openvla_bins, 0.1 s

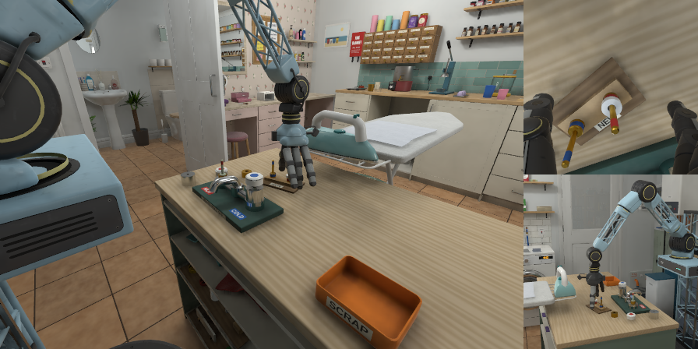R 99 -4 846, 2 94 35, 24 33 -91, 152, tips 0 -89 178, 30 121 160, 0 88 179, -30 121 160. Camera 386, -1 -92 -40

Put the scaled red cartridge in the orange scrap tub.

128 127 128 128 128 128 255 128 128 128 128 128 128 128 128 128 128 128 128
